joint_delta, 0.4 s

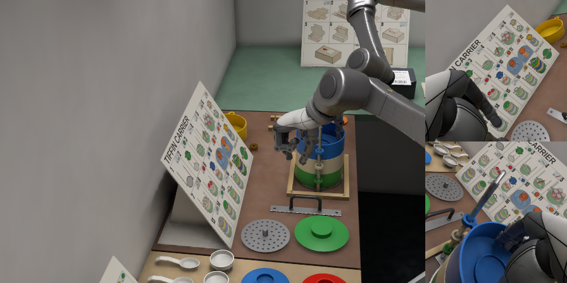R joints 90 44 -102 130 36 -65 100, 546 5 132, 1 0 -100, 92 39 1, 89, tips 11 4 136, 25 109 136, 6 110 135, -11 111 131. L joints 67 85 -60 127 75 -57 39, 605 294 262, 0 0 -100, -91 42 0, 8, tips 16 -34 134, 17 -68 136, 7 -47 80, -11 -43 72. Torso joints 700. Base. Camera 539 1319 950, 21 -82 -53, -98 -20 -7

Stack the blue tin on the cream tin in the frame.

R501498502492507505496488t500499498i500488500m500489500r500484500 L500500500500500500500524t497517500i500482500m500500499r500500500 B500500500
